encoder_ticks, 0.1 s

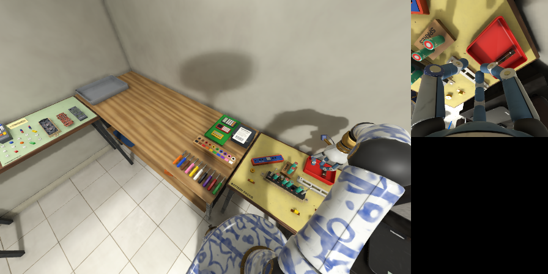R joints 0 45 -12 76 10 60 59, 615 -80 878, 1 -1 -100, 28 -96 1, 19, tips 0 -32 147, 9 5 146, -8 5 147. Torso joints 486. Base. Camera 2 196 1505, 51 38 -77, 59 -81 0
2052,2558,1907,2914,2157,2726,2724,19,0,-32,147,9,5,146,-8,5,147,486,0,0,2048

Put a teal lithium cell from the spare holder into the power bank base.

2005,2514,1927,2994,2142,2691,2704,19,0,-32,147,9,4,146,-7,6,146,486,0,0,2048
